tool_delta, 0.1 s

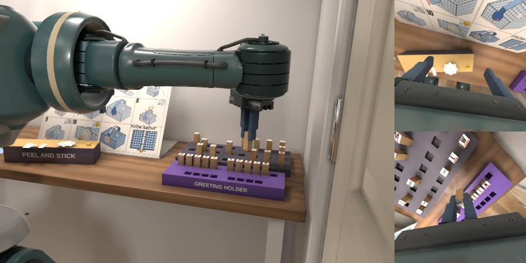R 139 237 864, 0 100 1, 59 1 -81, 15. L -321 205 988, 0 100 -1, 97 0 -24, 110. Base. Camera 353, 1 26 97, 100 -3 0

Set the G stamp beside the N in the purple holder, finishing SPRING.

R506541500500500549485 L500500500
